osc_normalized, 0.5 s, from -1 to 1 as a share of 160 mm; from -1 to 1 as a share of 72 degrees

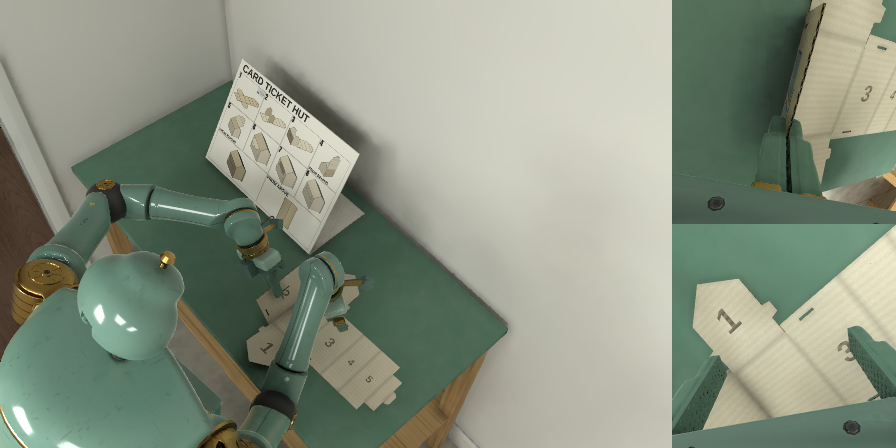R 542 -65 80, 28 1 -96, -53 -83 -16, 100. L 488 68 55, -3 -50 -86, -6 -86 50, 1. Base. Camera -84 -545 1483, 46 36 -81, 66 -75 4

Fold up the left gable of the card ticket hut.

[0.198, 0.025, 0.026, 0.126, 0.134, -0.220, -0.83, 0.000, 0.000, 0.000, 0.000, 0.000, 0.000, 1.00, 0.000, 0.000, 0.000]
